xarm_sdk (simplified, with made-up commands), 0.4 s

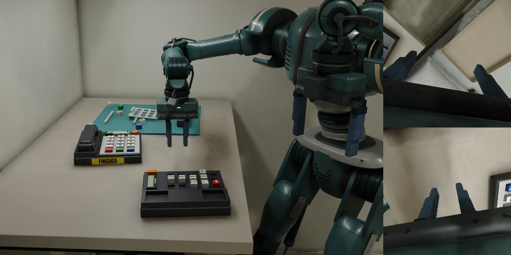R 399 -199 69, 0 1 -100, 91 -42 -1, 34. L 397 309 238, 0 0 -100, 0 100 0, 110. Base. Camera 980 802 497, -50 -80 -32, -85 53 1
right.set_servo_cartesian([399.4, -198.9, 69.3, -179.6, -0.2, 65.3])
right.set_gripper_position(259)
left.set_servo_cartesian([397.4, 309.3, 237.7, -179.9, 0.0, -180.0])
left.set_gripper_position(850)
base.move(0.0, 0.0, 0.0)

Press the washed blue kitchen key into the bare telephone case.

right.set_servo_cartesian([388.4, -318.1, 69.1, -179.6, 0.0, 69.0])
left.set_servo_cartesian([397.4, 309.3, 237.6, -180.0, 0.0, -180.0])
